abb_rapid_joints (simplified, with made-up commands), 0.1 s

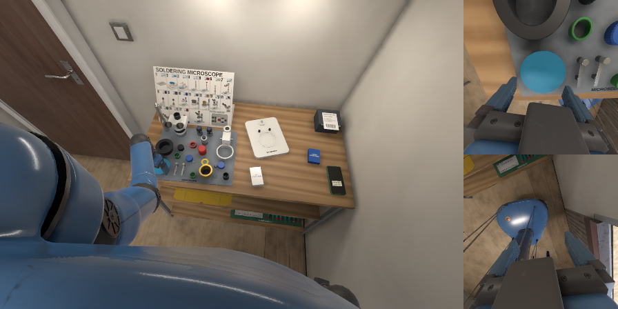R joints 9 -52 136 1 -80 -9, 136 -223 160, 5 0 -100, 0 -100 0, 94. L joints 39 21 54 0 -75 -42, 436 508 42, 0 0 -100, -5 -100 0, 94. Torso joints 845. Base. Camera 94 20 955, 49 15 -86, 30 -95 0
T_ROB_R: MoveAbsJ [9.2,-52.4,135.5,0.5,-80.4,-9.4], v10, fine, tool0;
T_ROB_R: g_MoveTo 94.0;
T_ROB_L: MoveAbsJ [39.4,20.9,54.0,0.0,-75.0,-42.4], v10, fine, tool0;
T_ROB_L: g_MoveTo 94.0;
Set_torso [845.0];
Set_base [0.0,0.0,0.0];

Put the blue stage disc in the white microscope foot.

T_ROB_R: MoveAbsJ [9.4,-52.4,135.5,0.6,-80.4,-9.6], v10, fine, tool0;
T_ROB_L: MoveAbsJ [38.6,23.1,48.9,-0.1,-72.2,-41.5], v300, fine, tool0;
